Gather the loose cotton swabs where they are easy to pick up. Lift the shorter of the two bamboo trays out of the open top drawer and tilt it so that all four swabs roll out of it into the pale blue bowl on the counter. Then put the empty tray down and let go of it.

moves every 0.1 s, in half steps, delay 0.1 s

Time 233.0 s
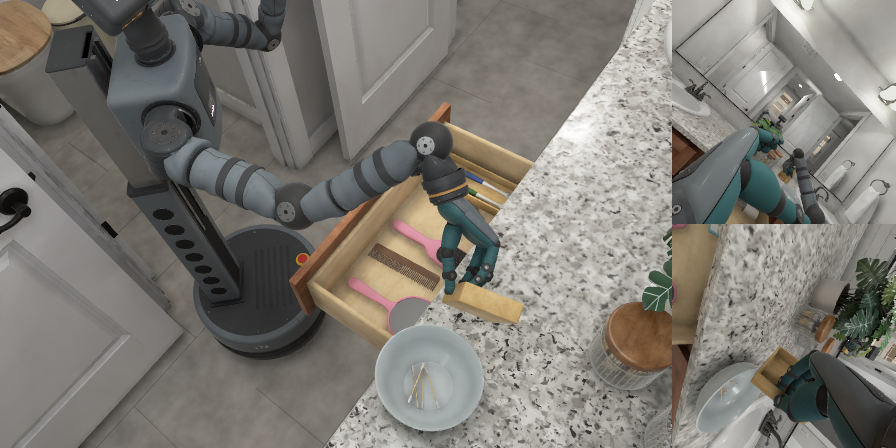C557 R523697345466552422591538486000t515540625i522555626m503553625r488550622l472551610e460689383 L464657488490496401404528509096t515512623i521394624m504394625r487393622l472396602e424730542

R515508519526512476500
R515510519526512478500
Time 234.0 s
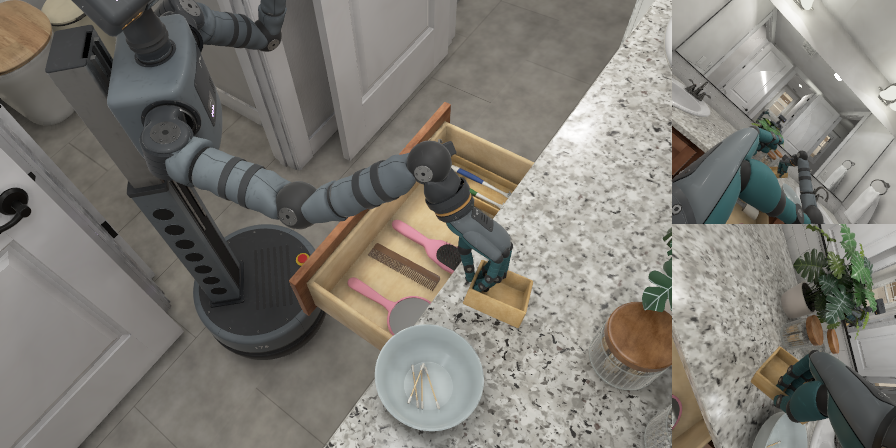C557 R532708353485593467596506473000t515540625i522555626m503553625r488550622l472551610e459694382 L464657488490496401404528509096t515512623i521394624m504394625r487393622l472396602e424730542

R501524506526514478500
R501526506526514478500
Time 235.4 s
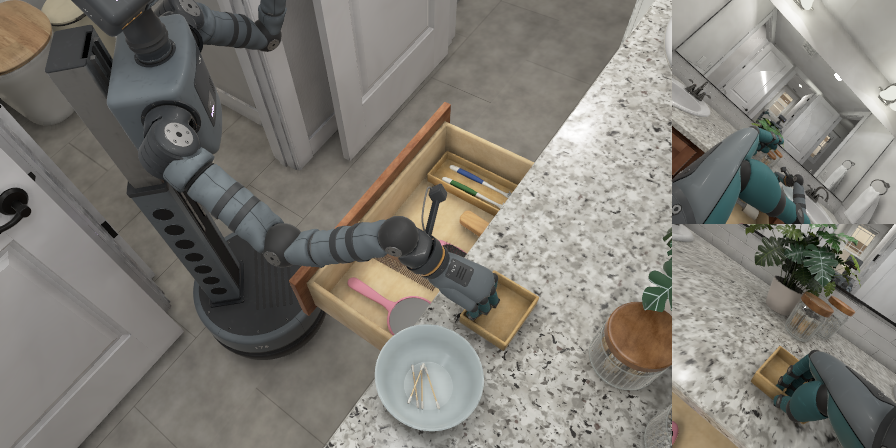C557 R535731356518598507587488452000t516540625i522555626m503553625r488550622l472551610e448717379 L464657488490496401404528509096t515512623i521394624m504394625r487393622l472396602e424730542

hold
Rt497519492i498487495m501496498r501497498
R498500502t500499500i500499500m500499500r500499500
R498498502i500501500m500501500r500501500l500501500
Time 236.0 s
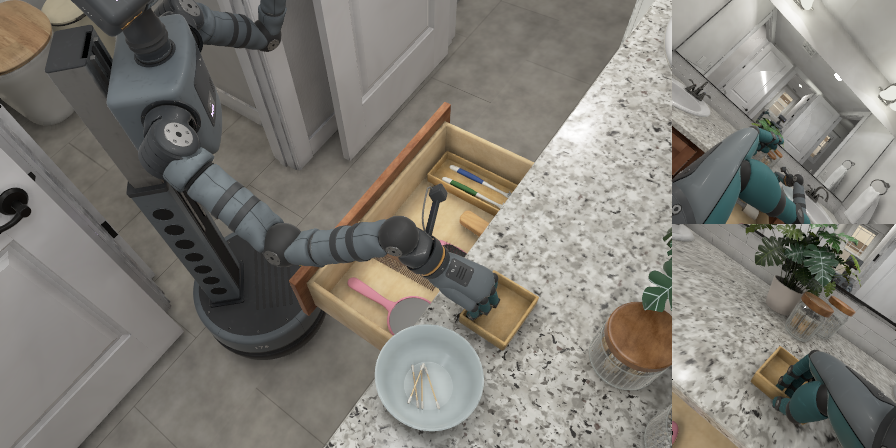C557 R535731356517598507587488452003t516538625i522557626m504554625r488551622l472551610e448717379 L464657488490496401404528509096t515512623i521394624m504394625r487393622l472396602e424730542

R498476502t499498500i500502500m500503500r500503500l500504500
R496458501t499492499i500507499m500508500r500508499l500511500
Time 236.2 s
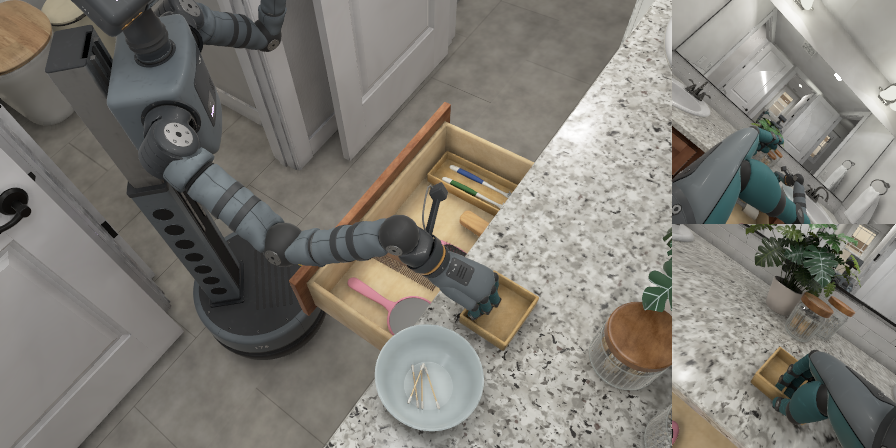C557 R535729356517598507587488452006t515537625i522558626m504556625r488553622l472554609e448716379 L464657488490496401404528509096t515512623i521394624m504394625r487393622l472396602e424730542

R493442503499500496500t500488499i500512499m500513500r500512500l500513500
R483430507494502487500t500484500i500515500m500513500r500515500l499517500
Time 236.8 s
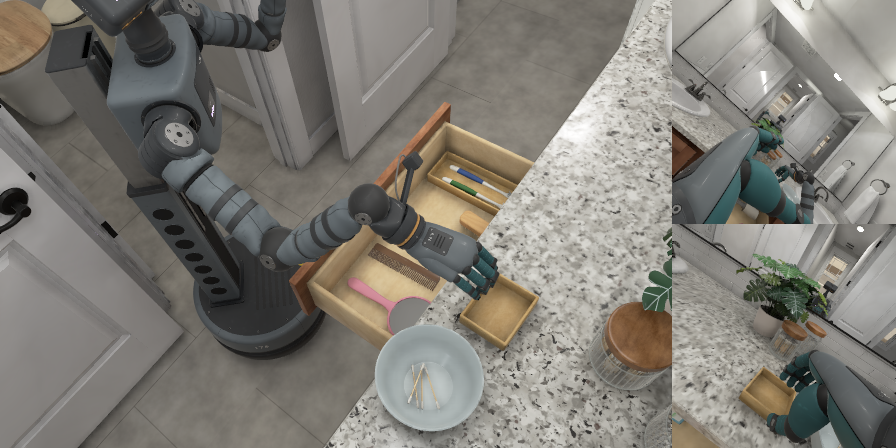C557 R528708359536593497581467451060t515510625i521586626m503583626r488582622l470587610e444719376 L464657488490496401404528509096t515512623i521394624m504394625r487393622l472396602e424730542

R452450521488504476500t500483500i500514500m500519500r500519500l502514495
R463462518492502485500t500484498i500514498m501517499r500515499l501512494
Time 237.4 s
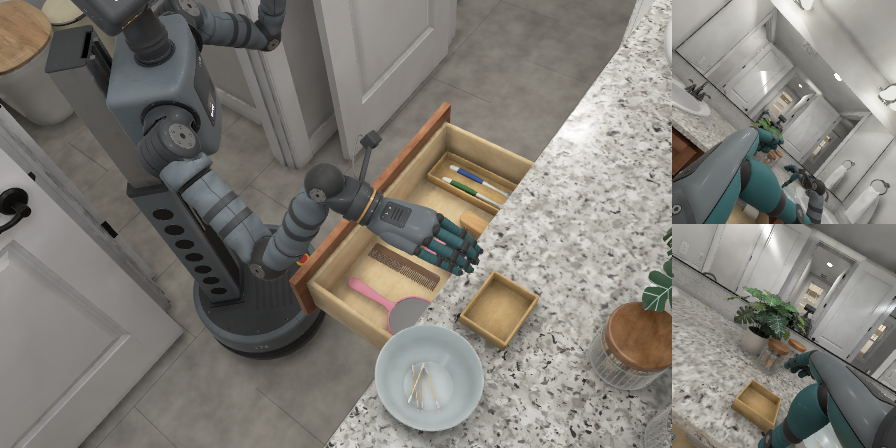C557 R520699363548587490575454452096t515488623i521605624m504606625r487606621l472604602e440723375 L464657488490496401404528509096t515512623i521394624m504394625r487393622l472396602e424730542

hold
hold
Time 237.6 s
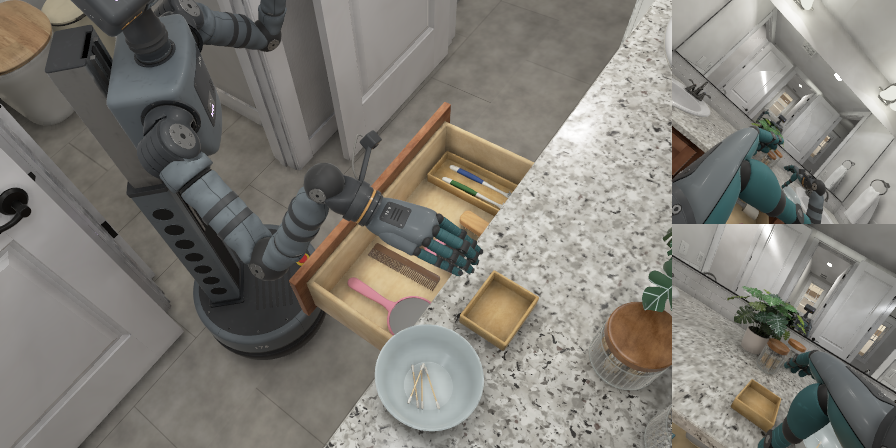C557 R520699363548587490575454452096t515488623i521605624m504606625r487607621l472605602e440723375 L464657488490496401404528509096t515512623i521394624m504394625r487393622l472396602e424730542

hold
hold
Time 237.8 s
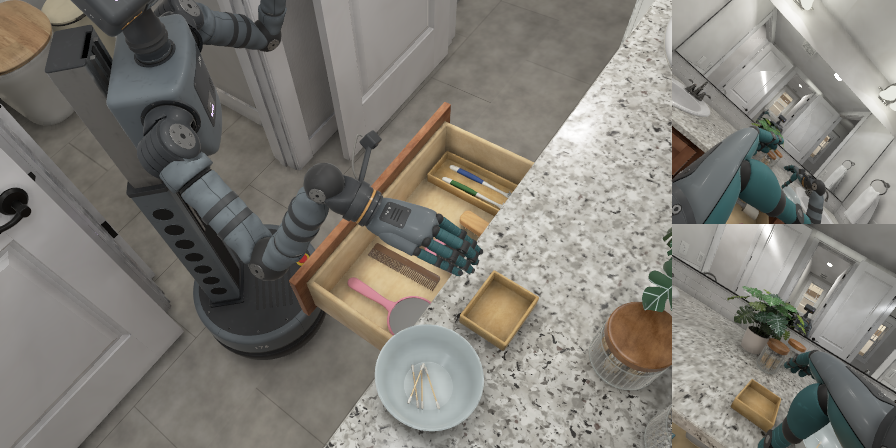C557 R520699363548587490575454452096t515488623i521605624m504606625r487607622l472605602e440723375 L464657488490496401404528509096t515512623i521394624m504394625r487393622l472396602e424730542

hold
hold
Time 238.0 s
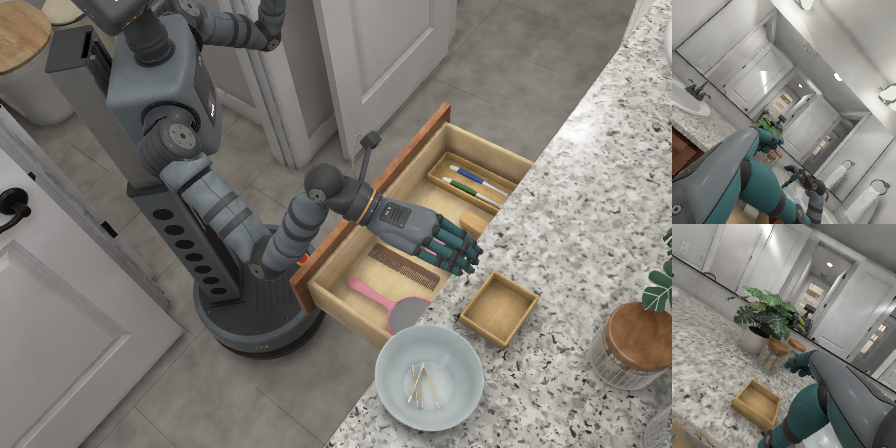C557 R520699363548587490575454452096t515488623i521605624m504606625r487607622l472605602e440723375 L464657488490496401404528509096t515512623i521394624m504394625r487393622l472396602e424730542

hold
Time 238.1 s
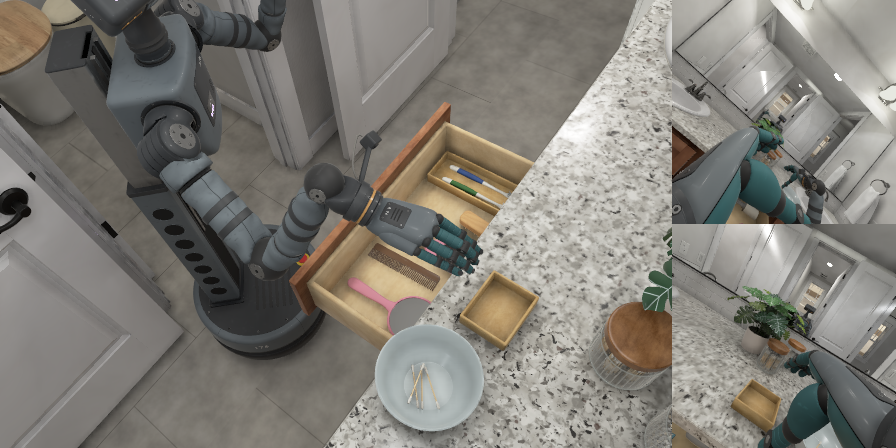C557 R520699363548587490575454452096t515488623i521605624m504606625r487607622l472605602e440723375 L464657488490496401404528509096t515512623i521394624m504394625r487393622l472396602e424730542

hold
hold
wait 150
done
